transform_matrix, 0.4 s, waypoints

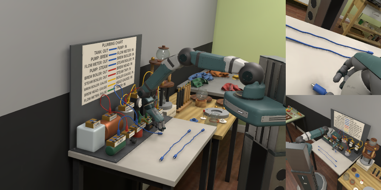R 357 -401 36, -14 -18 -97, -37 92 -12, 14, tips 17 27 107, 17 67 108, 6 43 74. Base. Camera 965 1376 777, -26 -93 -27, -97 25 6
matrix: -0.917 -0.374 -0.139 0.357 -0.347 0.919 -0.184 -0.401 0.197 -0.120 -0.973 0.036; gripper: 0.014; thumb: 0.017 0.027 0.107; index: 0.017 0.067 0.108; middle: 0.006 0.043 0.074
base: 0.000 0.000 0.000

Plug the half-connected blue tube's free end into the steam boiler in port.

matrix: -0.915 -0.379 -0.138 0.360 -0.352 0.918 -0.186 -0.403 0.197 -0.121 -0.973 0.021; thumb: 0.017 0.026 0.106
